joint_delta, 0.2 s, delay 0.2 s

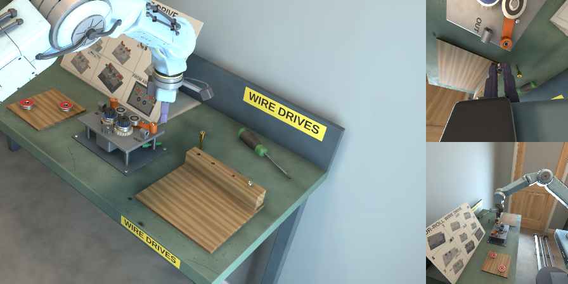R joints 18 52 27 76 -43 68 -136, 678 -36 117, 0 1 -100, 77 64 0, 9. Torso joints 520. Base. Camera -2 -619 707, 68 44 -59, 62 -77 14

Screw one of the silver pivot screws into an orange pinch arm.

R480504509519490481488491
